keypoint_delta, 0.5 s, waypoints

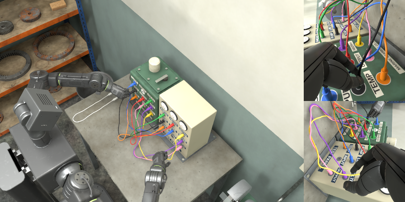R 54 1257 570, 63 69 36, -49 -1 87, 9, tips 13 24 105, 12 55 106, 5 36 62, -8 34 55, -18 33 50. L -147 1321 1006, 65 60 47, -58 0 81, 0, tips 12 -30 105, 14 -45 106, 5 -37 57, -8 -34 51, -18 -34 46. Base. Camera 1464, -1 81 59, 100 1 0

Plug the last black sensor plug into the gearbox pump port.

R500500500498500504502500496t500500500i500500500m500500500r500500500l500500500 L507508504510482507510482507t501490497i502510497m500500499r500499499l500500499
